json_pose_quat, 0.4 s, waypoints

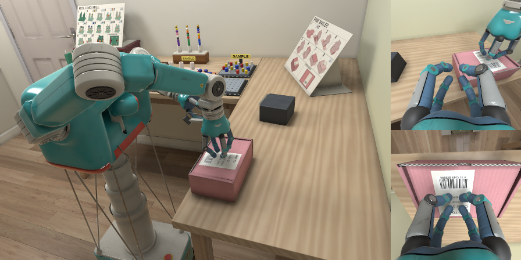R 493 -94 100, 7 0 -100, 76 64 5, 21, tips 0 -18 124, 17 0 123, 0 17 123, -17 0 123. L 422 62 146, 89 -33 -31, -4 -74 68, 21, tips 0 17 123, 17 0 123, 0 -17 123, -18 0 123. Base. Camera 695 -752 609, -33 79 -52, 94 31 -11
{"right": {"position": [0.493, -0.094, 0.100], "rotation": [0.030, 0.422, 0.906, 0.015], "gripper": 0.021, "thumb": [0.000, -0.018, 0.124], "index": [0.017, 0.000, 0.123], "middle": [0.000, 0.017, 0.123], "ring": [-0.017, 0.000, 0.123]}, "left": {"position": [0.422, 0.062, 0.146], "rotation": [0.318, 0.791, 0.174, 0.493], "gripper": 0.021, "thumb": [0.000, 0.017, 0.123], "index": [0.017, 0.000, 0.123], "middle": [0.000, -0.017, 0.123], "ring": [-0.018, 0.000, 0.123]}, "base": [0.000, 0.000, 0.000]}

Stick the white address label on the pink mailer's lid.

{"right": {"position": [0.470, -0.093, 0.095], "rotation": [0.031, 0.422, 0.906, 0.015], "gripper": 0.020, "thumb": [0.000, -0.017, 0.123], "index": [0.016, 0.000, 0.123], "ring": [-0.017, 0.000, 0.124]}, "left": {"thumb": [0.000, 0.018, 0.123]}}
